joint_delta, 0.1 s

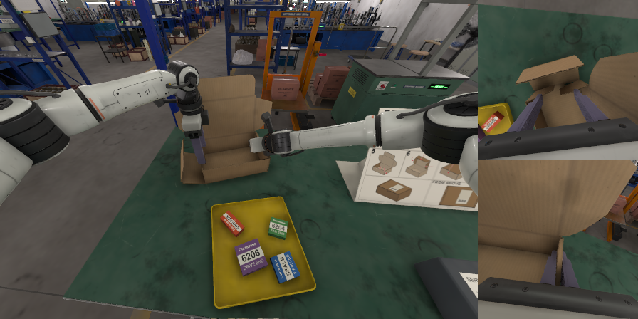R joints 94 20 -123 82 -144 37 89, 690 -75 35, 75 18 -64, 25 -97 2, 10. L joints 90 21 -89 65 -90 90 141, 578 137 89, 1 -1 -100, 99 12 1, 80. Torso joints 337. Base. Head 0 46. Camera 149 0 487, 70 0 -72, 0 -100 0

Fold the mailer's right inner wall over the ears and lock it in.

R463497517501422545565499 L496496499489502501494499 B500500500 E500500
